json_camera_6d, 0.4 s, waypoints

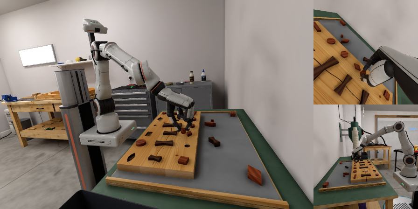R 114 100 690, 15 96 25, 99 -13 -10, 6, tips 21 48 176, 22 86 178, 9 64 89, -14 61 80, -31 59 73. Base. Camera 369, -10 -96 -25
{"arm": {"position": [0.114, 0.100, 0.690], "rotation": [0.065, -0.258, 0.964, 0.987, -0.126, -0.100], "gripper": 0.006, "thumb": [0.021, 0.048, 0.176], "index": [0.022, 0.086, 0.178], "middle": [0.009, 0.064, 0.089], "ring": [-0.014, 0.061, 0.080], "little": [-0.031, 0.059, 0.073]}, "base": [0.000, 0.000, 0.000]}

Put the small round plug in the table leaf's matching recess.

{"arm": {"position": [0.119, 0.131, 0.625], "rotation": [0.043, -0.245, 0.969, 0.988, -0.132, -0.077], "gripper": 0.000, "thumb": [0.022, 0.060, 0.173], "index": [0.023, 0.076, 0.174], "middle": [0.009, 0.064, 0.089], "ring": [-0.015, 0.061, 0.080], "little": [-0.031, 0.059, 0.073]}, "base": [0.000, 0.000, 0.000]}
